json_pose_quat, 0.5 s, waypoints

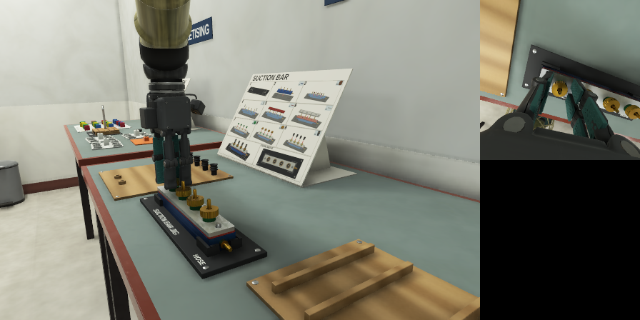R 658 -129 850, -1 -1 -100, -4 -100 1, 34. Camera 422 -679 1019, 57 79 -24, 81 -59 -2
{"arm": {"position": [0.658, -0.129, 0.850], "rotation": [0.005, 1.000, -0.019, -0.005], "gripper": 0.034}}

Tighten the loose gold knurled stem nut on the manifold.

{"arm": {"position": [0.659, -0.128, 0.850], "rotation": [0.001, 0.923, 0.385, -0.007], "gripper": 0.000}}
